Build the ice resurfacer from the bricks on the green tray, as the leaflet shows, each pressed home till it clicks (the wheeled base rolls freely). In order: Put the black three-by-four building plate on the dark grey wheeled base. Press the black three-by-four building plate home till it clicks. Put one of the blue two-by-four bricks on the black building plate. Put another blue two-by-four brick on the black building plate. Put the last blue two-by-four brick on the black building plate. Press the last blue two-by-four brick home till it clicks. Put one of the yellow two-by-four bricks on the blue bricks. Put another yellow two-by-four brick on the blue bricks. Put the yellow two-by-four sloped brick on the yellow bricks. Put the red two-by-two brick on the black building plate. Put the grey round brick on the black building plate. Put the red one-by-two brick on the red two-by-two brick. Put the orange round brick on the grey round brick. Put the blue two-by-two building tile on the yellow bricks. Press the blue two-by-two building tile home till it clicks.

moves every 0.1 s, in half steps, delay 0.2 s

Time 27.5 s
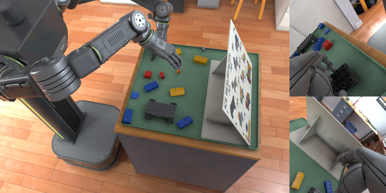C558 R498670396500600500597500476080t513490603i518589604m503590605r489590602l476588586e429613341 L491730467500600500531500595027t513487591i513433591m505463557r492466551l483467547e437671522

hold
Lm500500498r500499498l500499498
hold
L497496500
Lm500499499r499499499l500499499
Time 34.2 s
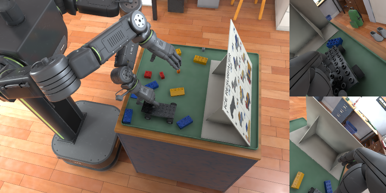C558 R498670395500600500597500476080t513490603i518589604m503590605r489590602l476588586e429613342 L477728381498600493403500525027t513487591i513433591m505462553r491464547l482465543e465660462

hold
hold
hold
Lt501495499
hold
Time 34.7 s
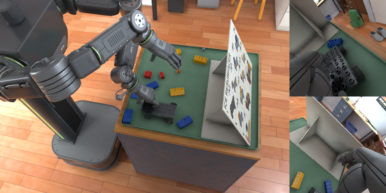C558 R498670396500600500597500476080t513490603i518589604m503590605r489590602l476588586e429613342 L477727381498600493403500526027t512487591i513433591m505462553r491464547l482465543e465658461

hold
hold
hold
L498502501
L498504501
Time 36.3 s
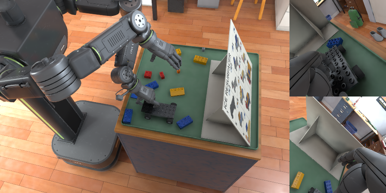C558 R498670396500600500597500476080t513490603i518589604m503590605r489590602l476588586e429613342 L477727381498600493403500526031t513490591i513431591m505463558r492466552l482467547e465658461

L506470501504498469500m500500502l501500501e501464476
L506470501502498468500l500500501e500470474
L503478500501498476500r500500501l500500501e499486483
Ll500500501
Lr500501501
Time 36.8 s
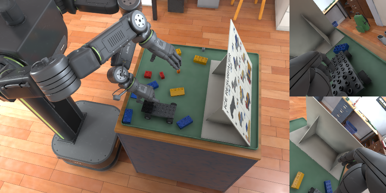C558 R498670395500600500597500476080t513490603i518589604m503590605r489590602l476588586e429613342 L479722381514599495404515525030t513490591i513431591m505463562r492465554l482467549e465652457

L498498501500500497500
L498498501
hold
Li500499500
Lt512494503i500494502m500500505r500500501
Lt534478501i501477505m498491527r500500514l500501505
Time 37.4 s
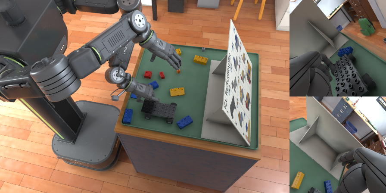C558 R498670395500600500597500476080t513490603i518589604m503590605r489590602l476588586e429613342 L479721381518598495405519525030t513490591i513431591m505463562r492466555l482467550e465652457

Lt544460492i504462499m497455542r497477541l497494525
Lt534447478i508460489m498418523r494434538l489464537
Lt506445471i507475488m500419494r494418512l481437519
Lt488459476i505489492r497437486l487441498
Lt493481485i503496496m501490493r500479489l495472491
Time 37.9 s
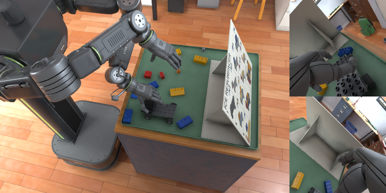C558 R498670395500600500597500476080t513490603i518589604m503590605r489590602l476588586e429613342 L479721381518598495405519525036t563435575i520385586m503388600r486408600l469434589e465652457

Lt494497499i498507507m500507505r500496497l500491494
Lt496512510i493532521m500541517r501517510l501504503
Lt487524513i492560523m500575499r503559508l506531510
Lt478533507i496563512m502574471r505578479l513559494
Lt472534496i500546500m503544458r505558458l514554470
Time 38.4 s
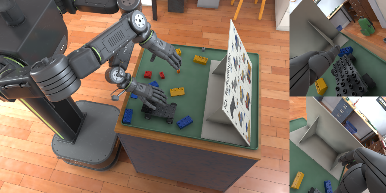C558 R498670395500600500597500476080t513490603i518589604m503590605r489590602l476588586e429613342 L479721381518598495405519525000t547427572i515413604m502419605r487409599l467414584e465652457

Lt480524494i501522497r503522462l504530466
Lt488514495l505506478
Li500503499m500501497r500500495
Ll501500496
L498504501t499502499i500502499m500500499l500500498
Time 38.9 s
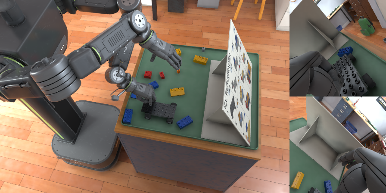C558 R498670396500600500597500476080t513490603i518589604m503590605r489590602l476588586e429613342 L479721381518598495405519525000t519461568i514458605m505463563r492466557l481467552e465652457

L498508501500502500500i500501500
L498514501500504500500
L498514501
L498514501
L498512501
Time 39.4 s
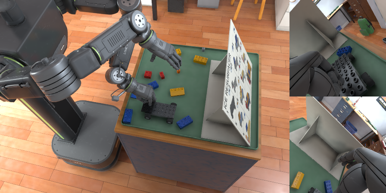C558 R498670396500600500597500476080t513490603i518589604m503590605r489590602l476588586e429613342 L479723381518598495405519526000t518463567i514460605m505463563r491466556l481467550e465653457

L498512501
L498512501
L497516500
L500520500i500499500
L499524498
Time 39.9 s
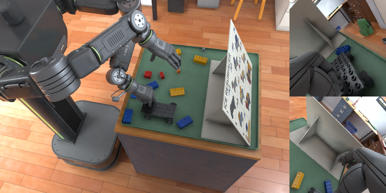C558 R498670396500600500597500476080t513490603i518589604m503590605r489590602l476588586e429613342 L479724381519598494406519526000t518463567i515461604m505463563r491466556l481467550e465654457

L497524500
L497528500i499496502
L497528500t500499500i499495502
Li500497501
hold
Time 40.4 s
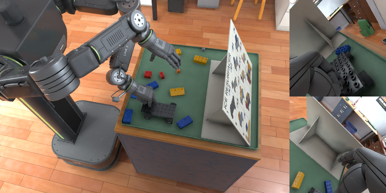C558 R498670396500600500597500476080t513490603i518589604m503590605r489590602l476588586e429613342 L480725381519598494406520526000t518463568i514460605m505463563r491466556l481467550e465655457

Li500499500
hold
hold
Li499496501
hold
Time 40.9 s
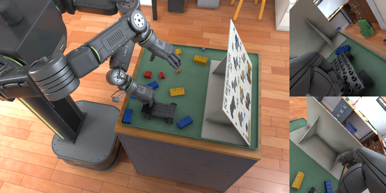C558 R498670396500600500597500476080t513490603i518589604m503590605r489590602l476588586e429614342 L480725381520598493406521526000t518463568i515460604m505463563r491466556l481467550e465655457

Li499495502
Li499495502
Li500501500
hold
hold
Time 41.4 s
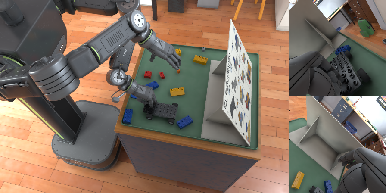C558 R498670396500600500597500476080t513490603i518589604m503590605r489590602l476588586e429614342 L480725381520598493406521526000t518463568i513452607m505463563r491466556l481467550e465655457

hold
Ri501500500r500493501l500499501 Li501506498
Rm501500500r500468497l501483506 Li501506498
Ri502500500m502500500r501447475l505457499 Li501507498
Rr502456458l506448476 Li501505498
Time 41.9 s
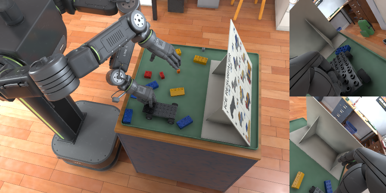C558 R498670396500600500597500476080t513490603i518589604m504590605r489577603l477583588e429614342 L480725381520598493406521526000t518463568i514460605m505463563r491466556l481467550e465655457

Rr501479462l504466460 Li500502499
Rr500497480
Rr500500492l500501485 Li499496502
Rr501500496 Li499493504
Rr501500498 Li498491505
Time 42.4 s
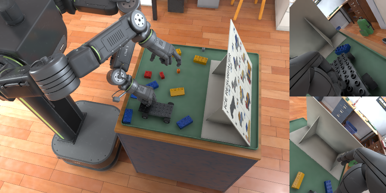C558 R498670396500600500597500476080t513489603i520589604m505590605r491534558l482533552e429614342 L480726382519598494406520526000t518463567i517472599m505463563r491466556l481467550e465655457

Rr500500499l501500499 Li498488506
Rr500500499
Rl500500499 Li498490504
Li498490504
Li498489503
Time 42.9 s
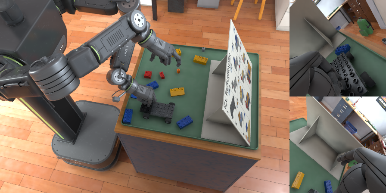C558 R498670396500600500597500476080t513489603i520589604m505590605r492534556l482533550e429613342 L480725381519598494406520526000t518464568i515466602m505463563r491466556l481467550e465655457

Li498489503
R500504500504502502500 Li498489503
R495508507511506504500
R490516516523512510500e500502500 Li499496501
R482522529536520517500e500502500 Li501504499e498506491
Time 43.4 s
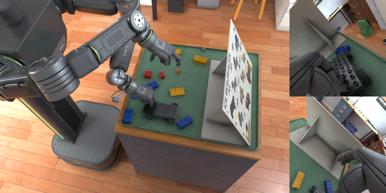C558 R498670396499600502597501475080t513489603i520589604m505590605r492534556l482533550e429614341 L479725381519598493406521526000t518463568i513448607m505463563r491466556l481467550e465655457

R475526543551528526500e500500500 Li501509498
R468526556566540535500e502504496 Li502514497
R466524567579554542500e502508493 Li502516497
R468514576591568551500e502510493 Li503518496
R475502581598582560500e502510493
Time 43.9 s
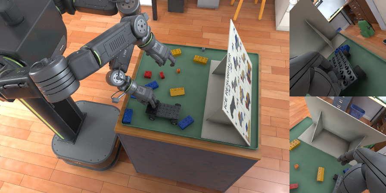C558 R492674406487591538587529460080t513489603i520589604m505590605r492534556l482533550e429614341 L480725381521598493406522526000t518463568i512446608m505463563r491466556l481467550e465655456

R485486581607596571500e501510492 Li502515495
R503472574612610580500e503512490 Li502512496
R526460559615624590500e501512489 Li501507497
R550452537616634602500e503514488 Li500500501
R571452510618642611500e502514486 Li499497502
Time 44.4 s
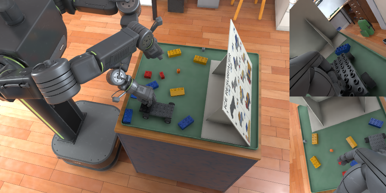C558 R491670424504536593529589465080t513489603i520589604m505590605r492534556l482533550e430616340 L480726382519598494406520526000t518463567i517472599m505463563r491466556l481467550e465654457

R591460479617648619500e502516486 Li499495503
R603478449618652626500e502516486
R606500421617654629500e502516486 Li499494503
R599524399617656629500e501514489 Li498492505
R582550382613654627500
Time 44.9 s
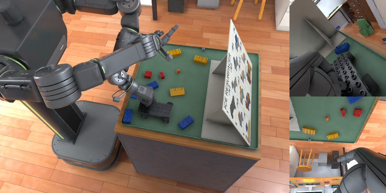C558 R510662420582502558460574554080t513489603i520589604m505590605r492534556l482533550e430618338 L480726382518598494405519526000t518464568i517475597m505463563r491466556l481467550e465654457

R562570372609650623500 Li498489506
R538584371604646616500
R517592377598642608500 Li498490505
R494594390589636600500
R477592403579626590500e501512492 Li497488507
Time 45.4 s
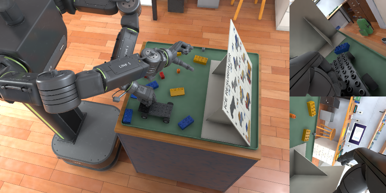C558 R522677394577562487522493597080t513489603i520589604m505590605r492534556l482533550e430621335 L480726382518598494405519526000t518463567i517473597m505463563r491466556l481467550e465654457

R465584420569614581500e501508494 Li497488506
R462574436560602570500e500504497 Li497488505
R460562450549588558500e502504499 Li498488504
R464548464537572547500e502504499 Li498490502
R470536475527554537500e500502500
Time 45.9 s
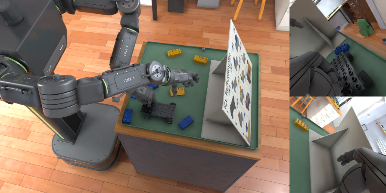C558 R514694378519598489589487544080t513489603i520589604m505590605r492534556l482533550e430623334 L480725381519598494406520526000t518464568i515463603m505463563r491466556l481467550e465654457

R479524483517536525500e500502500 Li498491502
R487514490510520515500 Li499493501
R493506495503510508500
R499502498 Li499495501
hold
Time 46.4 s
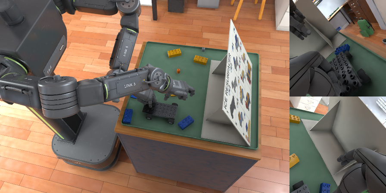C558 R509699375500600500598500519080t513489603i520589604m505590605r492534556l482533550e430623333 L480725381520598493406521526000t518463568i514458605m505463563r491466556l481467550e465654457

Li499496501
Li499497501
Li499498500
hold
Li501505499
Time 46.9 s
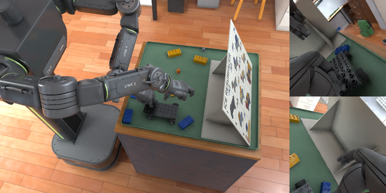C558 R509699375500600500598500518080t513489603i520589604m505590605r492534556l482533550e430623334 L480725381520598493406521526000t518463568i513451607m505463563r491466556l481467550e465654456

Li501508498
R502502499t500502501i500496501m500498500 Li502511497
R510500484500494500500t500505501i500495501m500495500 L498514504502500503500
R521502465500488500500t500504501m500495500e497540467 L500500503501500502500i502511497
R533526448500478500500t500504501m500499500 L500492500
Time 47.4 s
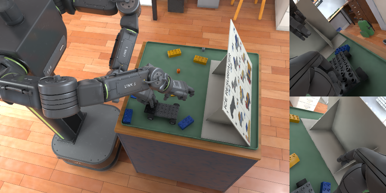C558 R509699375500600500598500519080t513492604i520585605m505587605r492534556l482533550e430623333 L480725381520598493406521526000t518463568i514455606m505463563r491466556l481467550e465654456

R537558440500470500500t500501500m500498500 L499486498i499500500
R529588446502466499500t500501500 L497466500i500501500
R517606461500464497500 L492444503500500503500i500499500
R510608477500466497500 L481424515501500507500
R504598486499470498500 L464412531504500512500e497386512
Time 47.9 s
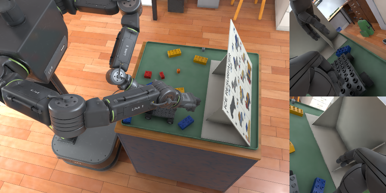C558 R516710365499600500593500537076t513495604i520584605m505584605r492534556l482533550e430641327 L480721381520598494406521526000t518463568i515461604m505463563r491466556l481467550e465652458

R501580494499480498500 L441416551504500515500e489354511
R498558497499488498500 L421430570505500516500e477342510
R496536501 L406454584506500518500e469360512
L399474592508498517500e464378506
L406494587508498517500e469414506
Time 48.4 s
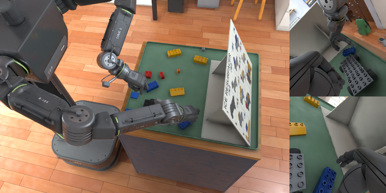C558 R517726363500600500587500550076t513495604i520584605m505584605r492534556l482533550e431655328 L468706390511599495405512527000t518463568i515462604m505463563r491466556l481467550e463627461

L415506577507498515500e482452509
L431514562506498513500e488472504
L448516546e489476493
L466514532503500508500e490480490
hold
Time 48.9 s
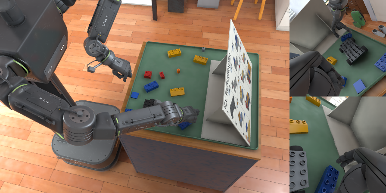C558 R517727363500600500587500550076t513495604i520584605m505584605r492534556l482533550e431656329 L453706405502600499404502527000t518463568i515462604m505463563r491466556l481467550e459616462

hold
hold
hold
hold
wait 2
R496498501
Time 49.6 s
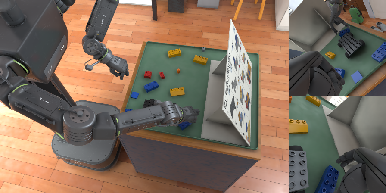C558 R517727363500600500587500550076t513495604i520584605m505584605r492534556l482533550e431656329 L450708407500600500404500527000t518463568i515462604m505463563r491466556l481467550e458614461

R496496501
hold
hold
R497498502
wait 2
R501512502500488500500
R506524501500480500500t500503500i500497500m500497500
R504534499500480500500t500505500i500495500m500495500
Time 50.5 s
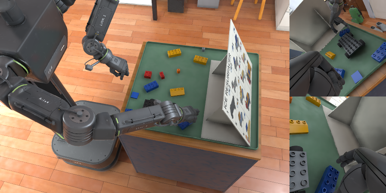C558 R517727363500600500586500551076t513495604i520584605m505584605r492534556l482533550e431657329 L450708407500600500404500527000t518463568i515462604m505463563r491466556l481467550e458614461

R502532499t500505500i500495500m500495500
R498524501t500505500i500495500m500495500
Rt500505500i500495500m500495500
Rt500505500i500495500m500495500
R497500500t500501500i501500500m500499500
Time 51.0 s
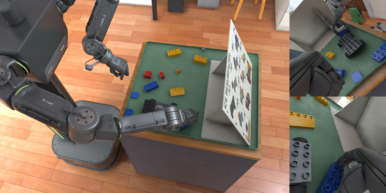C558 R518732363500600500581500558062t513502604i520576605m505577605r492534556l482533550e432663332 L450708407500600500404500527000t518463568i515462604m505463563r491466556l481467550e458614461

R497500500t500507500i500497500m500497500r500500499
Rt500515500i499493500m500494499r500500497l500500498
Rt501520499i499490500m500491499l501500498
Rm500491499
R497496500t501520499i499489500m500489499r500500498l501501498
R498490501r500500498
R498482501r500500498l500500498
